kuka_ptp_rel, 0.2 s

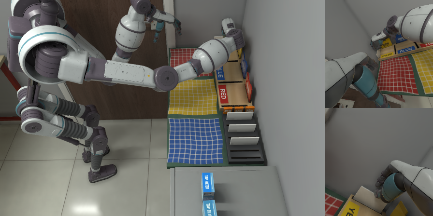R joints 90 18 -42 45 108 -55 -71, 1008 -59 112, 25 50 -83, 37 74 56, 9, tips 21 43 153, 30 73 155, 6 73 154. L joints 55 -23 -16 122 -28 -115 1, 654 -28 202, 0 0 -100, -100 0 0, 119, tips 21 14 152, 30 -130 154, 6 -130 154. Torso joints 423. Base. Camera 192 -1179 1125, 20 59 -78, 91 -41 -8

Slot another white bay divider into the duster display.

R: PTP_REL {A1 0.01, A2 0.94, A3 -0.50, A4 1.47, A5 -0.57, A6 -0.13, A7 1.58}
R: GRIP(13.6)
R: SET_thumb({thumb_x 0.1, thumb_y -4.2, thumb_z 0.0})
R: SET_index({index_x 0.0, index_y 3.9, index_z 0.7})
R: SET_middle({middle_x 0.0, middle_y 2.9, middle_z 0.1})
L: PTP_REL {A1 -0.01, A2 -0.01, A3 -0.06, A4 0.02, A5 -0.04, A6 -0.02, A7 0.02}
